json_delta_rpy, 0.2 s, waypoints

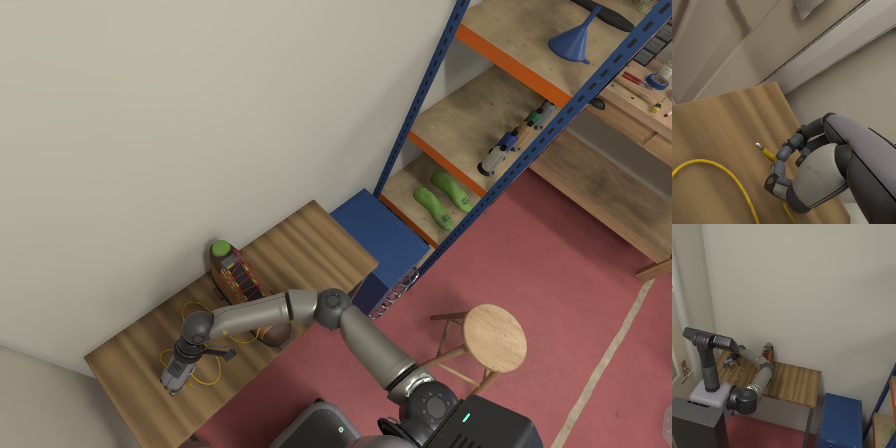R 485 155 49, 4 1 -100, -25 97 0, 0, tips 15 32 90, 16 45 92, 6 37 54, -9 35 48. Base. Camera 251 88 1043, 27 -46 -84, -68 -71 17

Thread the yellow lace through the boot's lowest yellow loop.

{"arm": {"position": {"x": -33.2, "y": -97.0, "z": 70.3}, "rotation": {"roll": -0.9, "pitch": -8.0, "yaw": 46.7}, "thumb": {"thumb_x": 0.6, "thumb_y": 3.3, "thumb_z": -1.7}, "index": {"index_x": 0.6, "index_y": -3.7, "index_z": -2.0}, "middle": {"middle_x": 0.0, "middle_y": -0.9, "middle_z": 0.7}, "ring": {"ring_x": 0.4, "ring_y": -0.4, "ring_z": 0.3}}, "base": {"forward": 0.1, "left": 0.0, "turn_left": 0.0}}
